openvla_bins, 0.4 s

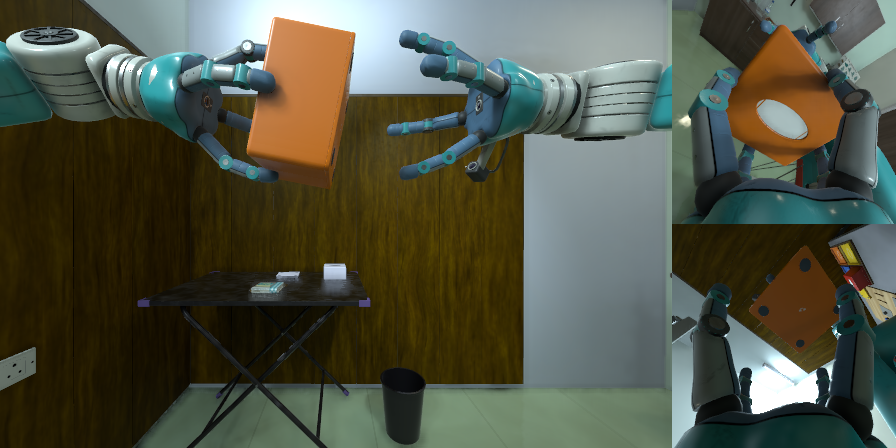R 81 -129 283, -100 0 1, -1 1 -100, 126, tips 0 -73 123, 73 0 124, 0 72 124, -72 0 123. L -61 -114 270, 98 19 1, 19 -98 0, 110, tips 0 62 125, 64 0 124, 0 -62 124, -64 0 124. Base. Head 0 0. Camera 242, 0 -100 0

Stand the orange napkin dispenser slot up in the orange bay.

128 128 128 128 128 128 255 128 128 128 128 128 128 128 128 128 128 128 128 68 146 113 128 127 188 193 128 128 128 128 128 128 128 128 128 128 128 128 128 128 128 128 128
